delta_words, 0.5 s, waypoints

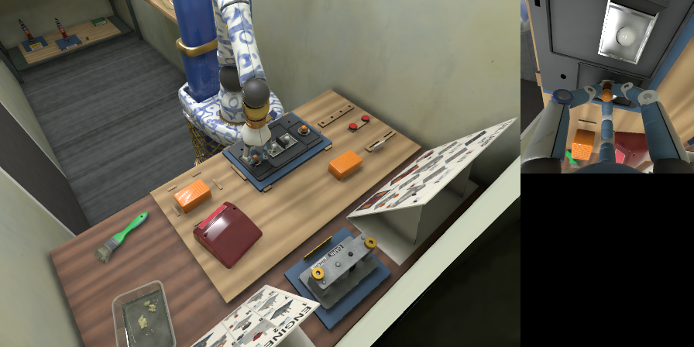R -34 746 658, -4 100 0, 39 2 -92, 18, tips 0 -17 146, 14 8 147, -15 9 146. Base. Camera 1574, -2 79 62, 100 2 0

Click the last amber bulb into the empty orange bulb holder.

R up 1 open 8t500496500i504502500m498501500 B500500500
